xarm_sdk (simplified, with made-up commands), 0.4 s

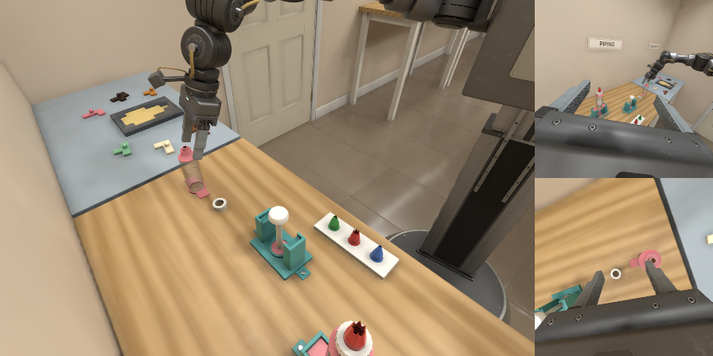R 631 -584 174, 35 -12 -93, -33 -94 0, 71. L 471 136 459, 53 -84 -7, -84 -53 -9, 110. Base. Camera 903 -94 536, -54 -52 -67, -66 75 -6
right.set_servo_cartesian([630.9, -583.6, 174.2, -179.8, -21.7, -19.3])
right.set_gripper_position(546)
left.set_servo_cartesian([470.7, 136.0, 458.7, -127.5, -83.4, -110.3])
left.set_gripper_position(850)
base.move(0.0, 0.0, 0.0)

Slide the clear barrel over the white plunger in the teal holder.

right.set_servo_cartesian([627.5, -639.3, 160.2, -179.9, -22.1, -21.1])
left.set_servo_cartesian([471.0, 136.8, 458.7, -127.4, -83.4, -110.4])
